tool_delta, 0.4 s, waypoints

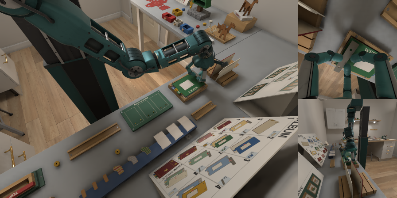R 246 555 524, -1 100 0, -82 0 -57, 21, tips 0 -21 137, 15 9 136, -15 9 136. Base. Camera 607, -1 82 57, 100 1 0

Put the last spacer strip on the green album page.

R502500509500500500485t500504498i499498499m502499498 B500500500
